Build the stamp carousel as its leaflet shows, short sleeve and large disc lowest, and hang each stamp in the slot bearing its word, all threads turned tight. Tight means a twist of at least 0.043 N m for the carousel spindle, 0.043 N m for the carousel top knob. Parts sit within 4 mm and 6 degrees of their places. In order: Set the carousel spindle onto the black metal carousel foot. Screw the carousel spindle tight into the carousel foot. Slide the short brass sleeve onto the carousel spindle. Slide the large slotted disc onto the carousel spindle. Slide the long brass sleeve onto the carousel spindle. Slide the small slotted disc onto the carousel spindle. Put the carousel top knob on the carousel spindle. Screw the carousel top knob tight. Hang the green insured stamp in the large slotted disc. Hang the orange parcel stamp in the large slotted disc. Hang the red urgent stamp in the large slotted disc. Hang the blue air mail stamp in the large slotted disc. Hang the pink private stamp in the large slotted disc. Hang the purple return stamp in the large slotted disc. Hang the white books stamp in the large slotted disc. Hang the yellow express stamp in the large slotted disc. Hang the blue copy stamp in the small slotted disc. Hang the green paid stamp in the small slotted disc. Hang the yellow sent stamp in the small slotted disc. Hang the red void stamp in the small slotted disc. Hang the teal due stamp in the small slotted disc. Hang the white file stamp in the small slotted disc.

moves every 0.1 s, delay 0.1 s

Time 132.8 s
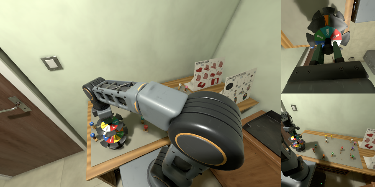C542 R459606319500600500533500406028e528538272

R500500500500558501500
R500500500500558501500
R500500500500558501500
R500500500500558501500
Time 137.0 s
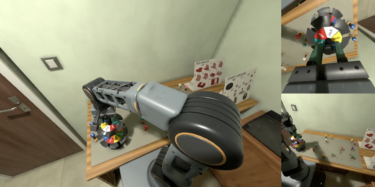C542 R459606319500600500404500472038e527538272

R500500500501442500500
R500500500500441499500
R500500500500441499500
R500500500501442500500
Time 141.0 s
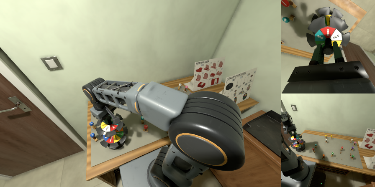C542 R459606319500600501435501424029e528538272

R500500500499559501500
R500500500500558501500
R500500500500559501500
R500500501500559501500
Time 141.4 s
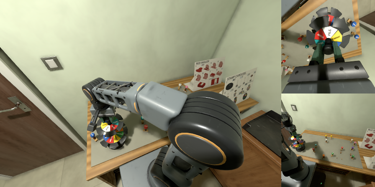C542 R459606319501600500400501503029e527538272

R500500501500558501500
R500500500500558501500
R500500500500558501500
R500500500500559501500
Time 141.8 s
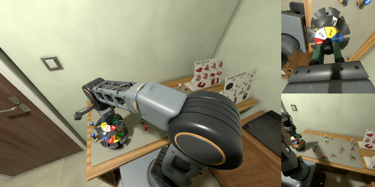C542 R459607319500600500440500580029e527538272

R500500500500559501500
R500500500500559500500
R500500500500549500510
R500500500500526500509
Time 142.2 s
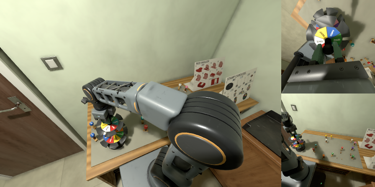C542 R459607319500600500524500597029e527538272

R500500500500507500500
hold
hold
hold
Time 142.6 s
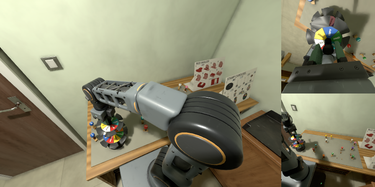C542 R459607319500600500537500593038e527538272

R500500500500491500500
R500500500500468500500
R500500500500449500500
R501500500500442500500
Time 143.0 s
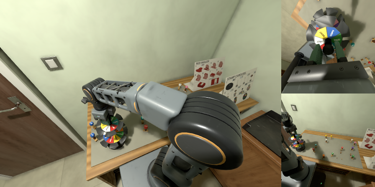C542 R459607319500600500505500600038e527538272

R501500500500442500500
R500500500500442500500
R500500501501441499500
R500500501501441499500
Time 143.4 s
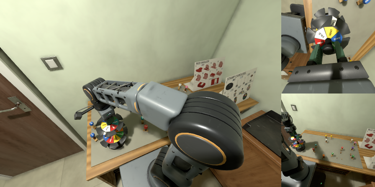C542 R459607319500600500425500567038e527538272

R500500500500441500500
R500500500500442500500
R500500500500442500500
R500500500500441499500
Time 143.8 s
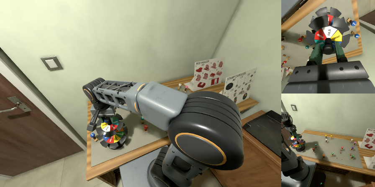C542 R459607319500600500401500483038e527538272

R500500500501441499500
R500500500501442500500
R500500500500442500500
R500500500500442499500
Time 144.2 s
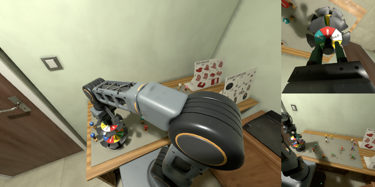C542 R459607319500600500451500413038e527538272

R500500500500441499500
R500500500500441500500
R500500500500441500500
R500500500501442500500
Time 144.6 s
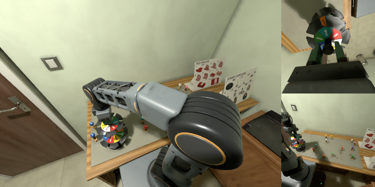C542 R459607319500600500538500408038e527538272

R500499500501442500500
R500499500500441500500
R500500500500441500500
R500501500501442499500
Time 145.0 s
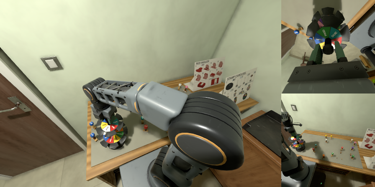C542 R459607319500600500596500472038e527538272

R500500500501442499500
R500500500500441500500
R500500500500450500500
R501500500500474500500
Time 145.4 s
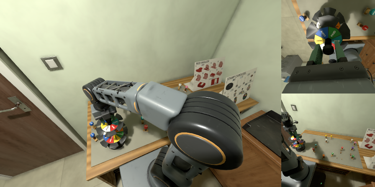C542 R459607319500600500583500556038e527538272

R500500500500493500500
hold
hold
R500499500500500500488
hold
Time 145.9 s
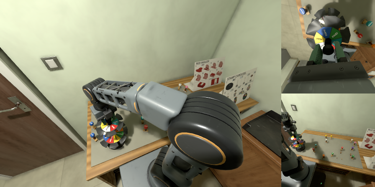C542 R459607319500600500574500567038e527538272

hold
hold
hold
hold
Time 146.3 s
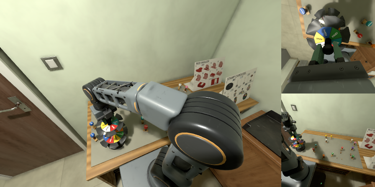C542 R459607319500600500574500567029e527538272

R500500500500509500500
R500500500500532500500
R500501500500551500500
R500500500500558500500
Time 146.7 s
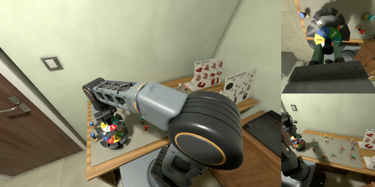C542 R459607319500600500587500549029e527538272

R500500500499559501500
R500500500499558501500
R500500500500552500500
R500500500500537500500
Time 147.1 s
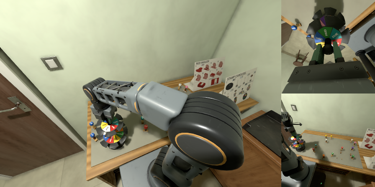C542 R459607319500600500593500464029e527538272

R500500500500525500500
R500500500500520500500
R500500500500519500500
R500500500500519501500
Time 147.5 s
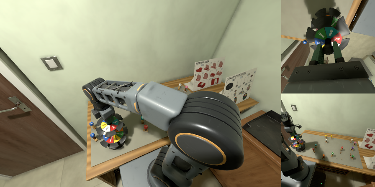C542 R459607319500600500567500426029e527538272

R500500500500526501500
R500501500500541500500
R500501500500553500500
R500500500499557500500
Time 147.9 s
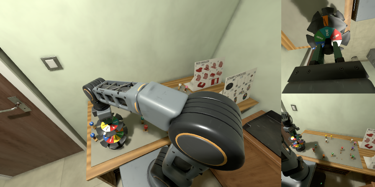C542 R459607319500600500528500404029e527538272

R500500500499558501500
R500501500500559501500
R500501500500559500500
R500501500499558500500
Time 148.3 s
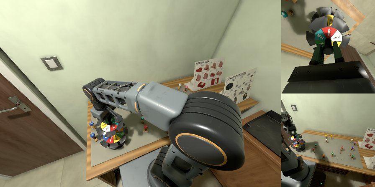C542 R459607319500600501444500417029e527538272

R500501500499558501500
R500500500499559501500
R500500500500559500500
R500500500500558500500
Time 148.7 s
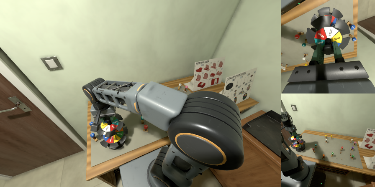C542 R459607319500600500400500492029e527538272

R500500500500558501500
R500500501500559501500
R500500500500559501500
R500500500500559501500
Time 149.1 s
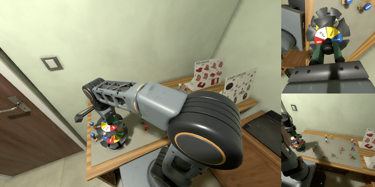C542 R459607319500600500432500573029e527538272

R500500500500558501500
R500500500500558500500
R500500500499549500510
R500500500500527500509
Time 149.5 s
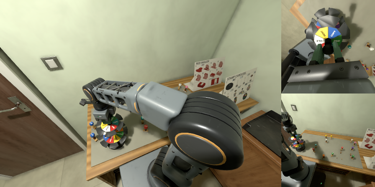C542 R459607319500600500514500599029e527538272

hold
hold
hold
hold
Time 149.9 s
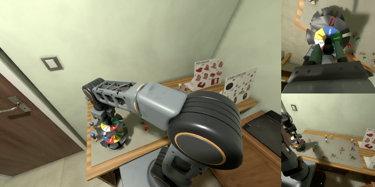C542 R459607319500600500537500593038e527538272

R500500500500491500500
R500500500500468500500
R500500500500449500500
R500500500500442500500
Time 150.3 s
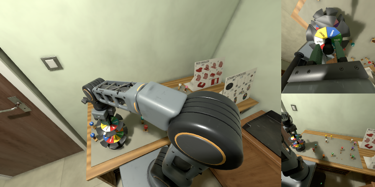C542 R459607319500600500505500600038e527538272

R500500501500441500500
R500500501500441500500
R500500500500442499500
R500500500501442499500
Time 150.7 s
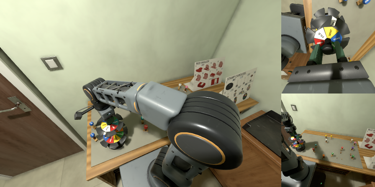C542 R459607319500600500425500566038e527538272

R500500500501441500500
R501500500500441500500
R500500500500441500500
R500500500500442499500
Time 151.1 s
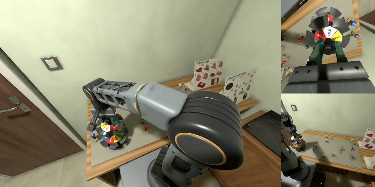C542 R459607319500600500401500483038e527538272

R500500500500442499500
R500500500500442500500
R500500500501442500500
R500500500501441500500
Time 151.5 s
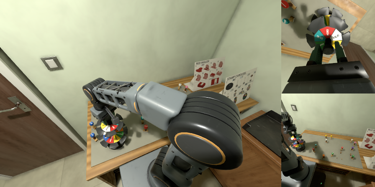C542 R459607319500600500451500413038e527538272

R500500500500441500500
R500500500500442499500
R500500500501441499500
R500500500501441500500
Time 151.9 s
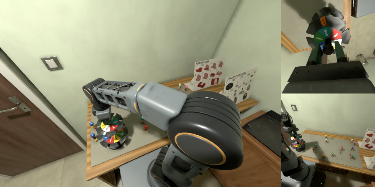C542 R459607319500600500538500407038e527538272

R500500500500442500500
R500500500500442500500
R500500500500441500500
R501500500501441499500
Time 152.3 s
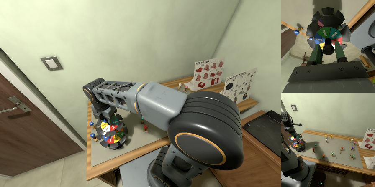C542 R459607319499600500596500472038e527538272

R500500500501442499500
R500500500500442500500
R500500500500451500500
R500499500500473500500
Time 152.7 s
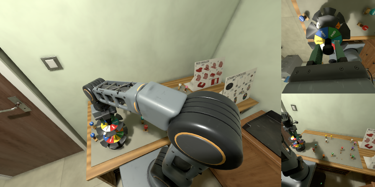C542 R459607319500600500583500555038e527538272

hold
hold
R501500501500501500488
hold
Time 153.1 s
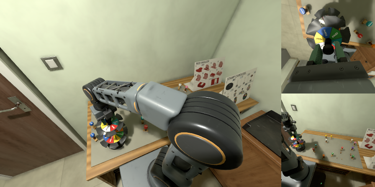C542 R459607319500600500574500567038e527538272

R500500500
hold
hold
hold
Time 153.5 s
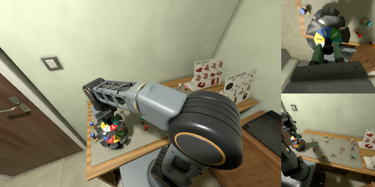C542 R459607319500600500575500567029e527538272

R500500500500501500500
R500500500500520500500
R500500500500544500500
R500500500500555501500
R500500500500558501500
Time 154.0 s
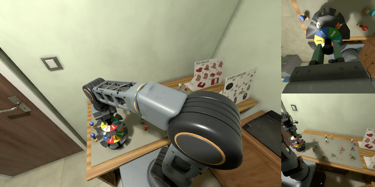C542 R459607319500600500592500539029e527538272

R500500500499558501500
R500500500499559501500
R500500500500559500500
R500500500500558500500
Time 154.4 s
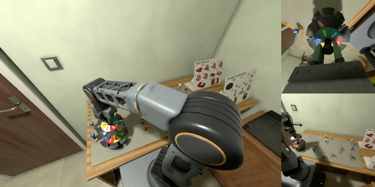C542 R459607319500600500588500453029e527538272

R500500500500558501500
R500500500500559501500
R500500500499559500500
R500500500499559500500
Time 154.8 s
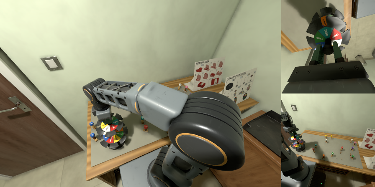C542 R459607319500600500519501402029e527538272

R500500500500558500500
R500500500500558501500
R500500500499559501500
R500500500499558501500
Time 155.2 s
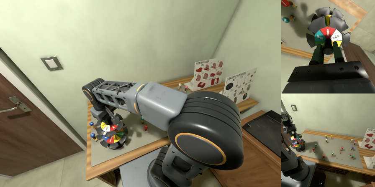C542 R459607319500600501435501424029e527538272

R500500500500558500500
R500500500500559500500
R500500501500559501500
R500500501500559501500
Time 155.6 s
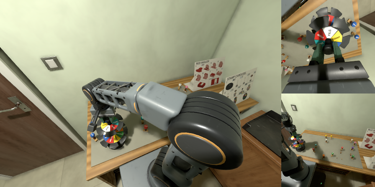C542 R459607319501600500400501503029e527538272

R500500500500558501500
R500500500500559501500
R500500500500559501500
R500500500500558501500
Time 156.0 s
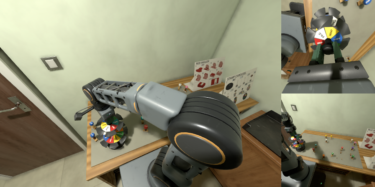C542 R459607319501600500440500580029e527538272

R500500500500558501500
R500500500500557500510
R500500500500539500509
R500500500500515500500
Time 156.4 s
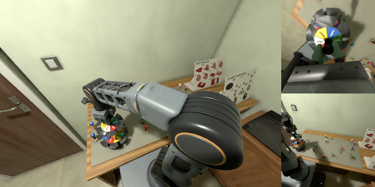C542 R459607319500600500524500597029e527538272

hold
hold
hold
R500500500500498500500
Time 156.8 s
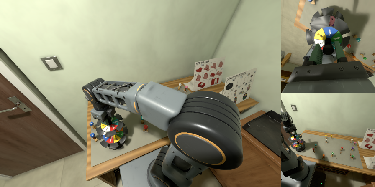C542 R459607319500600500537500593038e527538272

R500500500500481500500
R500500500500460500500
R500500500500449500500
R500500500500446500500
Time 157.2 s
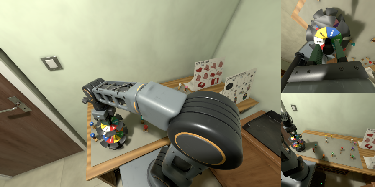C542 R459607319500600500507500600038e527538272

R500500501500445500500
R500500501500445500500
R500500500501445499500
R501500500501446499500
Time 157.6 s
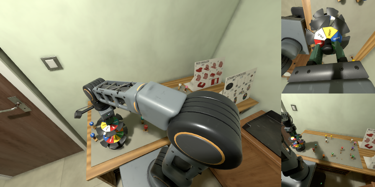C542 R459607319500600500431500572038e527538272

R500500500500446500500
R500500500500446500500
R500500500500446500500
R500500500500445500500
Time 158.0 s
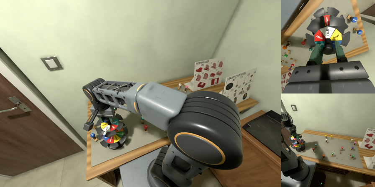C542 R459607319500600500400500498038e527538272

R500500500501445499500
R500500500501445499500
R500500500500446500500
R500500500500446500500
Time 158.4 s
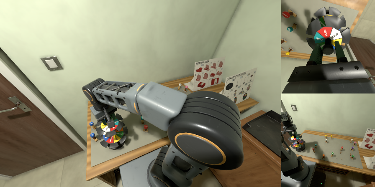C542 R459607319500600501435501424038e527538272

R500500500500445500500
R500500500500447499500
R500500500501464499500
R500500500501486500500
